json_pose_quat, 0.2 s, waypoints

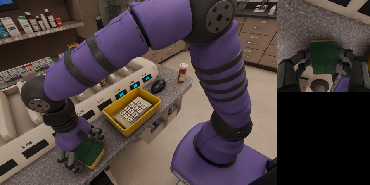R 353 393 1023, 0 0 -100, 31 -95 0, 76, tips 18 -46 147, 18 46 147, -18 46 147, -18 -46 147. Camera 73 392 1430, 57 -51 -64, -70 -71 -6
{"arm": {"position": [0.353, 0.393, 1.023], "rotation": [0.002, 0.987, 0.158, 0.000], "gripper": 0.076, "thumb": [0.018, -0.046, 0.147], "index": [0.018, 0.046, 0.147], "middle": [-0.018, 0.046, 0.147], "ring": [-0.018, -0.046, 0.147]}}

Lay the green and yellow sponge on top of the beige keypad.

{"arm": {"position": [0.352, 0.393, 1.016], "rotation": [0.002, 0.987, 0.158, 0.001], "gripper": 0.055, "thumb": [0.018, -0.036, 0.147], "index": [0.018, 0.034, 0.147], "middle": [-0.018, 0.034, 0.147], "ring": [-0.018, -0.034, 0.147]}}
